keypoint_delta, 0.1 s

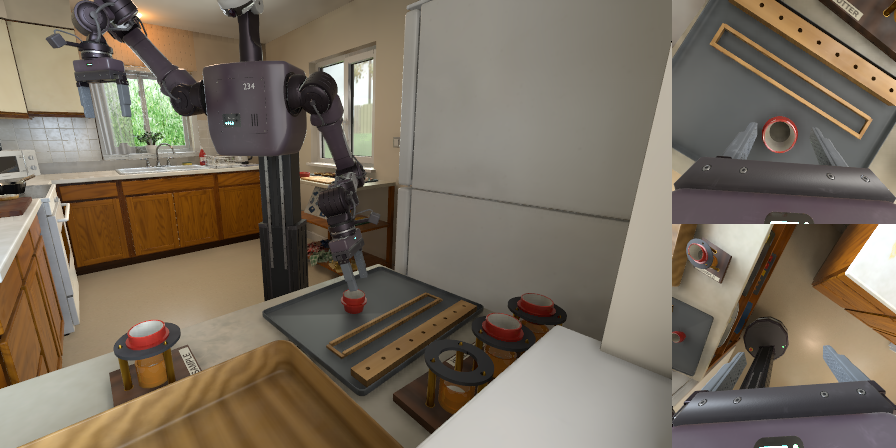R -580 -62 876, 0 100 0, -96 0 27, 110. L 54 356 773, 28 95 -12, -38 -1 -93, 75. Base. Camera 452, 0 26 97, 100 1 0

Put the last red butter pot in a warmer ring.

R500500500501500499501500499 L490512509497501502499500502 B500500500
